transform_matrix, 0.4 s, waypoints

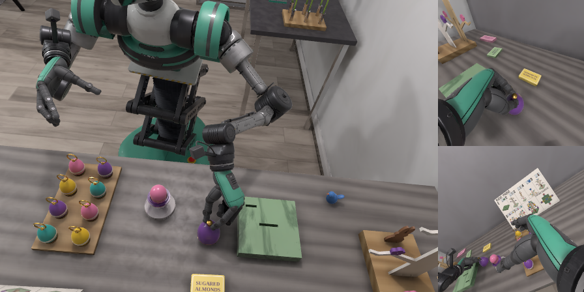R 537 -32 250, 36 87 -33, 93 -37 2, 96, tips 15 -12 123, 21 106 124, 4 106 125, -13 107 122, -28 104 102. L 672 346 73, 50 -28 -82, -48 -88 1, 4, tips 15 -30 124, 17 -54 126, 7 -43 72, -10 -40 64, -21 -40 58. Camera 979 367 750, -63 -7 -77, -21 97 9
right matrix: 0.106 0.927 0.359 0.537 0.311 -0.374 0.874 -0.032 0.945 0.019 -0.328 0.250; gripper: 0.096; thumb: 0.015 -0.012 0.123; index: 0.021 0.106 0.124; middle: 0.004 0.106 0.125; ring: -0.013 0.107 0.122; little: -0.028 0.104 0.102
left matrix: 0.723 -0.482 0.495 0.672 -0.394 -0.876 -0.277 0.346 0.568 0.006 -0.823 0.073; gripper: 0.004; thumb: 0.015 -0.030 0.124; index: 0.017 -0.054 0.126; middle: 0.007 -0.043 0.072; ring: -0.010 -0.040 0.064; little: -0.021 -0.040 0.058

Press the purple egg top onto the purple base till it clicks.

right matrix: 0.105 0.927 0.359 0.537 0.311 -0.374 0.874 -0.032 0.945 0.020 -0.327 0.250
left matrix: 0.669 -0.586 0.457 0.639 -0.480 -0.810 -0.337 0.306 0.568 0.005 -0.823 0.141; gripper: 0.000; thumb: 0.016 -0.042 0.121; index: 0.018 -0.042 0.122; middle: 0.007 -0.043 0.067; ring: -0.010 -0.040 0.059; little: -0.021 -0.040 0.055
